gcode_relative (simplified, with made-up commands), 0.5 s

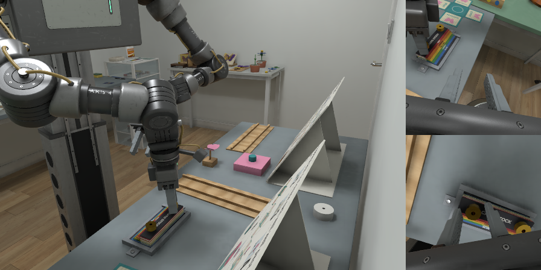R 474 -13 54, 4 5 -100, 77 -64 0, 38. L 298 22 132, 37 -73 -58, -89 -46 0, 38. Base. Camera 990 -407 487, -66 65 -37, 71 70 -3

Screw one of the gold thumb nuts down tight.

T1 G91 G1 X0.4 Y0.6 Z-0.1 A-1.8 B1.4 C47.5 S38.0
